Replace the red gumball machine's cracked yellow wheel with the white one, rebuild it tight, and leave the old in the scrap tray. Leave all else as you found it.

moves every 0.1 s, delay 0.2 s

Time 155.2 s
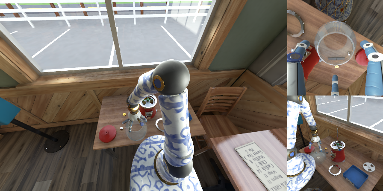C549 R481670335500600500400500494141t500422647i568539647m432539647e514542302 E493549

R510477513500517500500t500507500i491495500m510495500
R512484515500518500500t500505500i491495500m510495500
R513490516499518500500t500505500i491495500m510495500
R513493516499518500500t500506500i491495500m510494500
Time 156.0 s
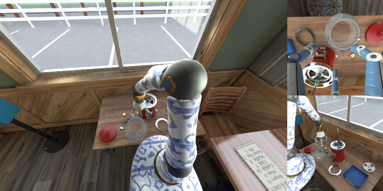C549 R491657347499600500410499543092t500442647i546527647m456525647e520538296 E493549

R513496516500518500500t500508500i489494490m510494488
R513496516500518500500t500508499i489494487m510494489
R512496517500518500500t500511494i490494491m510494494
R513496517500518499500t500512490i491495495m509494497
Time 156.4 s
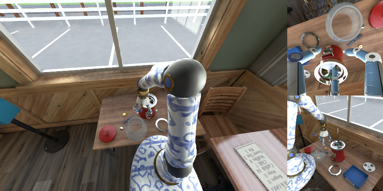C549 R496655354499600499425500566064t500452647i532519640m470518637e521539298 E493549

R514496517500518499500t500511488i491495498m509495499
R514496518501517500500t500512491i490494499m511494499
R515498518500517500500t500509495i490494500m505498500
R515501518500517500500t500507498i496497500m504497500
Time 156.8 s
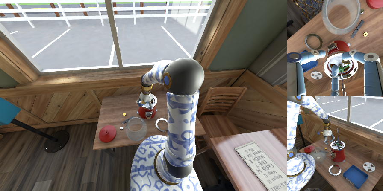C549 R502653361500600499446500584038t500466636i521512633m480511633e522540300 E493549

R513507517500516500500t500505500i496498500m503498500
R511514514500514500500t500505500
R508522509500513499500t500507500
R505528506501511499500t500506500
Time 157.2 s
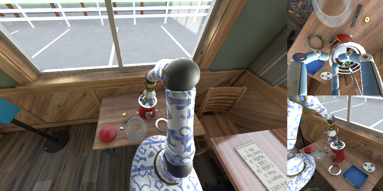C549 R508655369499600499469501595022t500475633i514508633m486508633e522542305 E493549

R502525503501506500500t500506500
R500517500t500505500
R500508499t500503498i495497497m505497497
Rt500502500i499500500m500500501
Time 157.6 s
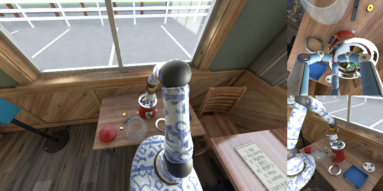C549 R510666371500600499481501598015t500483633i513508633m488507632e521547313 E493549

R500500500500500500500m499501500
Ri502501501
Rt500502500i498499500m502499500
Rt500505500i496497500m504498500
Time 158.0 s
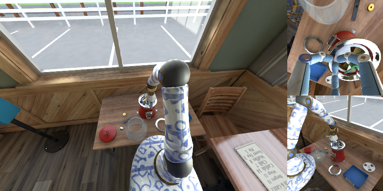C549 R510667371500600500481500598012t500485633i511507632m488507632e520548314 E493549

Rt500505500
Rt500505500i496497500m504498500
Rt500505500i496498500m504498500
Rt500505500i496498500m504497500
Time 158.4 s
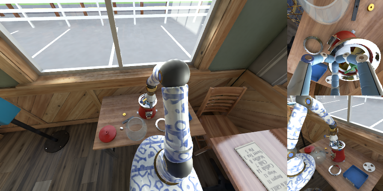C549 R510667371500600500481500598004t500490633i508505632m491505632e520548314 E493549

Rt500502500i498499500m502498500
Rt500503498i496497497m504498497
Ri495497497m504497497
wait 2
Rt500479507i496497497
hold
Rt500480506
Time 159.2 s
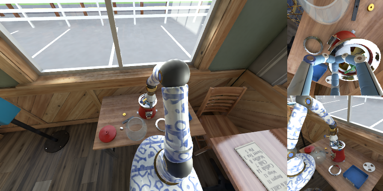C549 R510667371500600500481500598000t500492634i506504634m493504633e520548314 E493549

Rt500491502
hold
hold
hold
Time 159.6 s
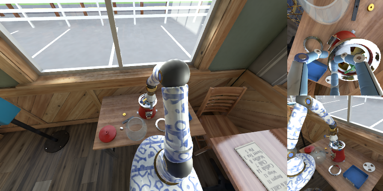C549 R510667371500600500481500598012t500471641i506502633m494502633e520548314 E493549

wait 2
R500501500
R500503499
R500504499
R500504500
R500504500
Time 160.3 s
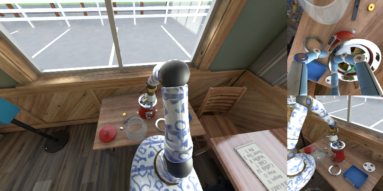C549 R510668371500600500481500598013t500469641i506502633m494502633e520548314 E493549

R500504500
R500504499
R500504499
R500504500
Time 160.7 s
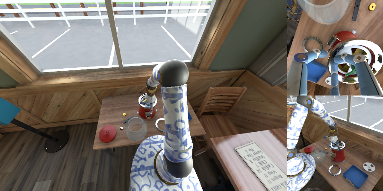C549 R510670371500600500481500598013t500469641i506502633m494502633e520549315 E493549

R500504500
R500504500
R500504500
R500505500
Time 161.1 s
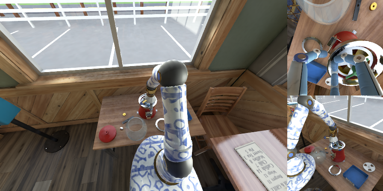C549 R510672371500600500481500598013t500469641i506502633m494502633e520550316 E493549

R500505500
R500504500
R500504500
R500505499
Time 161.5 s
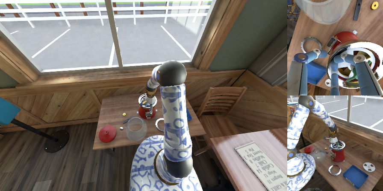C549 R510674371500600500481500598013t500469641i506502633m494502633e520551317 E493549

R500499500
hold
hold
hold
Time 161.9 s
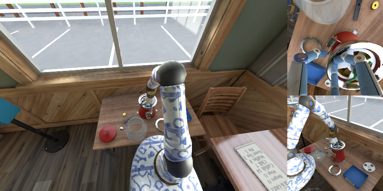C549 R510674371500600500481500598013t500469641i506501632m494501632e520551318 E493549

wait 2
R501500496
R502500494500500499500
R501500494
R501500494
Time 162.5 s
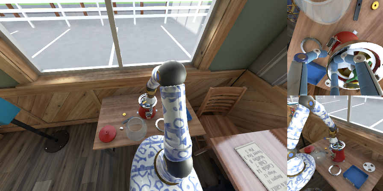C549 R510674370500600500481500598013t500469641i506501633m494502632e520551317 E493549

hold
R501500497500500500500
hold
hold
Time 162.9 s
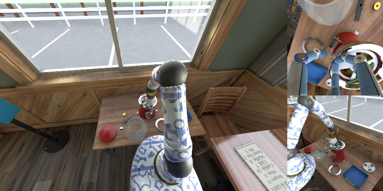C549 R511674368500600500481500598013t500469641i506503633m494504633e519550316 E493549

hold
Rt500520498
Rt500519499
Rt500520498
Rt500521494
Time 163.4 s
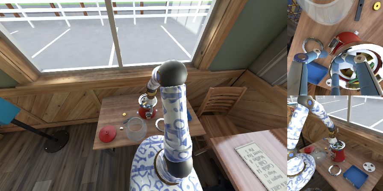C549 R511674368500600500481500598011t500473641i506503633m494504633e520550316 E493549

Rt500522491
R500501499t500525484
Rt500526483m503495497
Rt500525483
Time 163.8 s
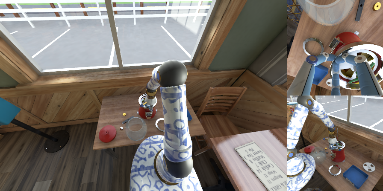C549 R511674368500600500481500598001t500492641i506506634m494507633e519549316 E493549

Rt500525482
Rt500525482
Rt500525482
R499500502
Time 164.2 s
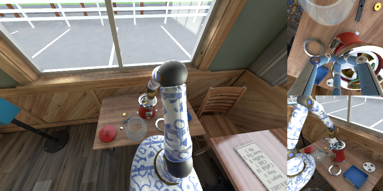C549 R511674368500600500481500598002t500497641i506510634m494511634e519549316 E493549

R499494501i496490496
R500487501
R500482501
R500483501
R500490500
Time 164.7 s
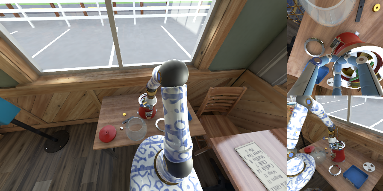C549 R511671367500600500481500598003t500499642i506512635m494513635e520548314 E493549

hold
R500498500
hold
R500498500
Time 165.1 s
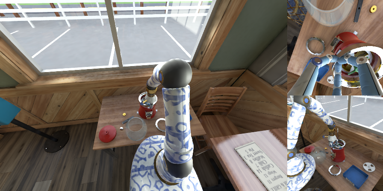C549 R511667367500600500481500598003t500499642i506512635m494513635e520546311 E493549

R500491501
R500480501
R500466500
R499456499
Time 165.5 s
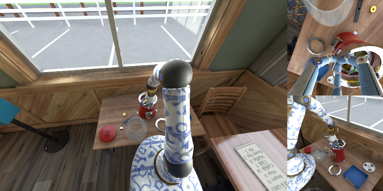C549 R511665367500600500481501598003t500499642i506512635m494513635e521546310 E493549

R498450498
R497447498501499501500
R496446497501498501500
R495446497500498500500
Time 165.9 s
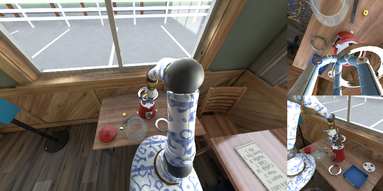C549 R510647367500600500481500598003t500499642i506512635m494513635e523540300 E493549

R491447495500497499500
R488449493500496500500
R483455489500495500500
R478463487500493500500
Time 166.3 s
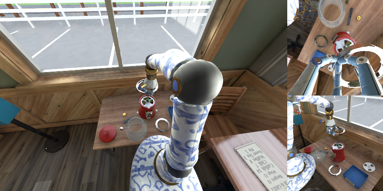C549 R508624365500600501478500598003t500500642i506512635m494513635e525536289 E493549

R474477484500491500500
R472493482500491500500
R468508480500489500500
R465519478500488501500
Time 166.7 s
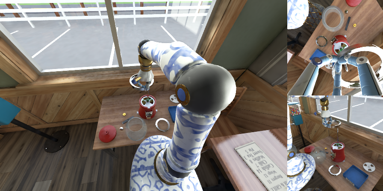C549 R499608359500600500468500595003t500500642i506513635m494513635e525534283 E493549

R463526476500487501500
R464529476500487500500
R464532477501488500500
R465533478501488501500
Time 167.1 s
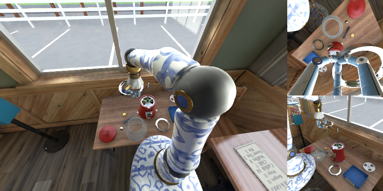C549 R484615350500600500452500588003t500500642i506513635m494513635e523534281 E493549

R467533478500488501500
R467535478500488501500
R467536480500489501500
R469536480500490501500
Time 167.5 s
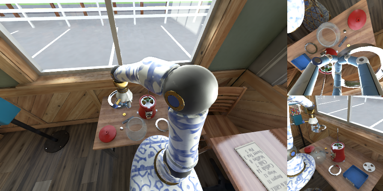C549 R468630340501600500436500577003t500500642i506513635m494513635e517535285 E493549

R470538480500490501500
R471539482501491501500
R472540483501492501500
R474542483500492502500
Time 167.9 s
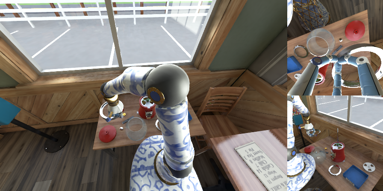C549 R454647331501600500425501566003t500500642i506513635m494513635e508539292 E493549

R476544485500492502500
R478545487501493501500
R481547489501495501500
R485549490500496501500
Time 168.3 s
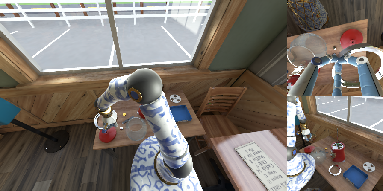C549 R442666324501600500417501556003t500500642i506513635m494513635e495547299 E493549

R490548494500497501500
R494544497
R498532499
R499520500
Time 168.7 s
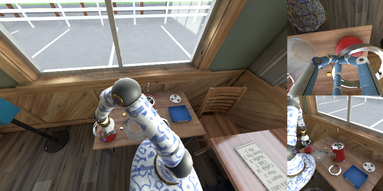C549 R435687320501600500413501550003t500500642i506513635m494513635e481560304 E493549

R500509501
R501502501
hold
hold
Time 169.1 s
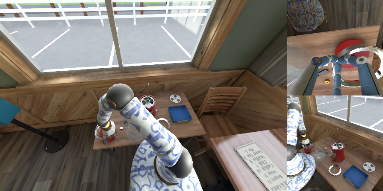C549 R435698319501600500413501550003t500500642i506513635m494513635e476567306 E493549

R500506499500499501500
R501514498
R501519498
R501520499501500501500
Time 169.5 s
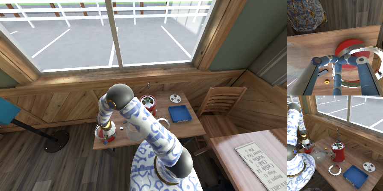C549 R435699319500600500413500549003t500500642i506513635m494513635e475567306 E493549

R501518500
R500514500
R500507500500500501500
hold
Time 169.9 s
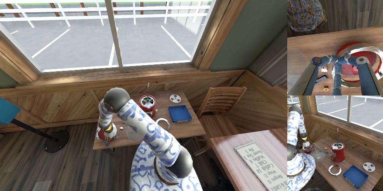C549 R435707319500600500413500549003t500500642i506513635m494513635e471573307 E493549

hold
hold
hold
R500501500
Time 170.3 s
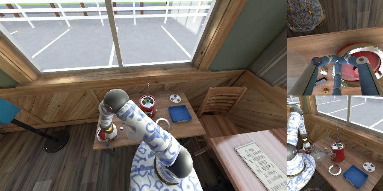C549 R435710319500600500413500549003t500500642i506513635m494513635e470575308 E493549

R500503500
R500504500
R500504499
R501504499
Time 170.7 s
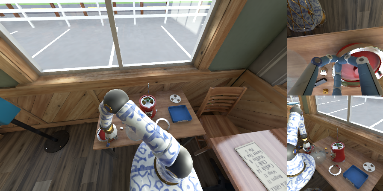C549 R435711319499600500413499549003t500500642i506513635m494513635e470575308 E493549

R501504500
R500504500
R500504500
R500504500
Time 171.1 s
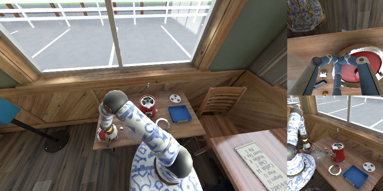C549 R435713319500600500413499549003t500500642i506513635m494513635e469577308 E493549

R500499500
hold
hold
hold
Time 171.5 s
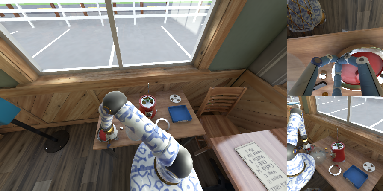C549 R435714319499600500413499549003t500500642i506513635m494513635e469577308 E493549

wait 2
R500499500500501500500t500515488
Rt500483505
Rt500484503
Rt500485502
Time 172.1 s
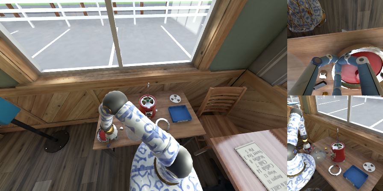C549 R435714319500600500413500549003t500499642i506512635m494513635e469578308 E493549

R501500500t500485500
Rt500485500
Rt500486499
Rt500491498
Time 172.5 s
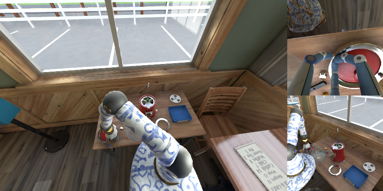C549 R435713319499600500413499550004t500483645i506502633m494503633e469577308 E493549

Rt500497498
Rt500501497
hold
hold
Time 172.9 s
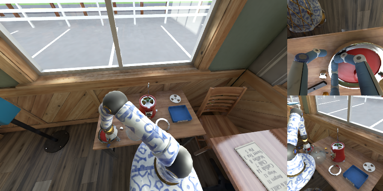C549 R435714319499600500413499550013t500468642i506501633m494502632e469577308 E493549

R496499502t500501499
R492496505
R494489504
R497482502
R499482500
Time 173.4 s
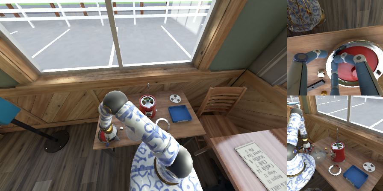C549 R433713320499600500413499550013t500470641i506501633m494502632e469578308 E493549

R500487500
R500493500
R500498500
hold
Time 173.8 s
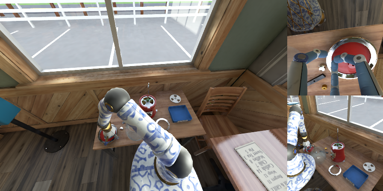C549 R432706320499600500413499550012t500470640i506501633m494502632e472573308 E493549

hold
R500490500t500514494i506506500m494505501
R501478501500500501500t500516492m494505500
R503464502501500502500t500513493i506505500
R506455502502501503500
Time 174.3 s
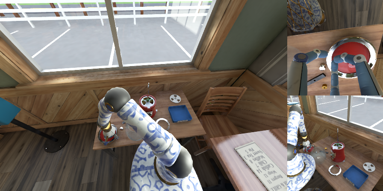C549 R432704320499600500413499550012t500472640i507502633m493503632e473571307 E493549

R511450503503502504500
R517451506503503505500
R524454508503505505500
R530460511503507505500
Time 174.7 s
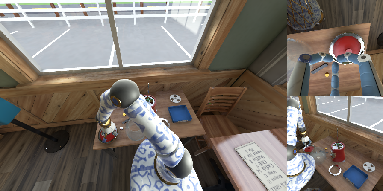C549 R435686321494600503414493551012t500485633i512507633m488507632e483557303 E493549

R537467514504509506500
R543474515505511506500
R547481517505512505500
R547486520505513505500
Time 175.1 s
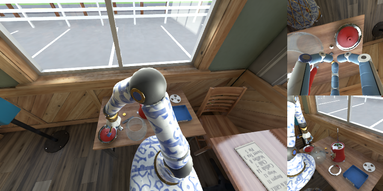C549 R445669325487599509420484557013t500485633i512507633m488507632e501543295 E493549

R546487523505515505500
R545487525506516505500
R543487528507516504500
R540487532507516503500
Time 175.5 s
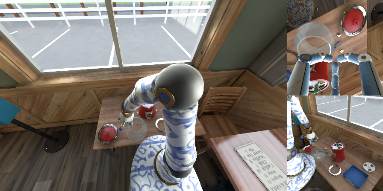C549 R468660335480596521436471571013t500485633i512507633m488507632e516536287 E493549

R538487536507516503500
R536487538507515503500
R534488540507514503500
R532489542507513502500
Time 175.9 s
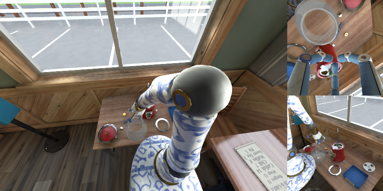C549 R486655349481592535457460581013t500485633i512507633m488507632e523534282 E493549

R531494542506512501500
R530499542506511501500
R525508535505509501500
R518516525504506501500
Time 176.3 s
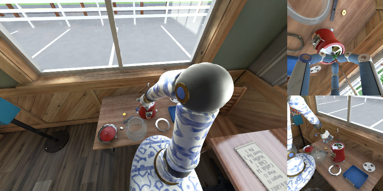C549 R500651366486587547475451583013t500485633i512507633m488507632e525535286 E493549

R510520514502503500500
R504519505501502500500
R501511501501501500500
hold
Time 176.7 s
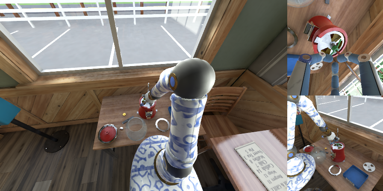C549 R508656378489584553484446583013t500485633i512507633m488507632e524538297 E493549

R500500500
hold
Ri493496502m507496502
Ri513508508m487508508
Ri518510508m482510508
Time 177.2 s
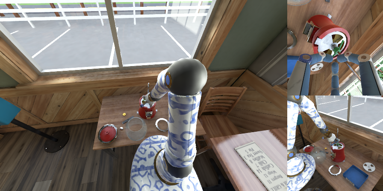C549 R509659378490584553484446583013t500485633i512507633m488507632e523540299 E493549

Ri519511508m481511508
Ri516509506m484509506
Ri511507504m489506504
Ri509505503m491505503
